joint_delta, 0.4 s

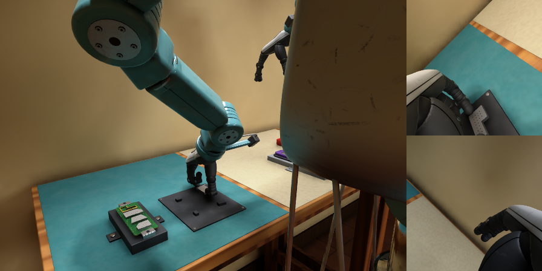R joints 25 27 -9 112 23 -92 18, 491 -285 266, 0 0 -100, 100 0 0, 96, tips 15 -12 123, 21 106 124, 4 106 125. L joints 59 7 -117 71 18 -56 107, 446 28 6, 0 0 -100, -100 1 0, 19, tips 17 -23 107, 17 -69 108, 6 -44 68. Torso joints 471. Base. Camera -50 381 318, 78 -57 -26, -60 -80 -3

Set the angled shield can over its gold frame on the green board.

R500500500500500499500500 L516514517548519441518485t500496498i501506498m500500496 B500500500
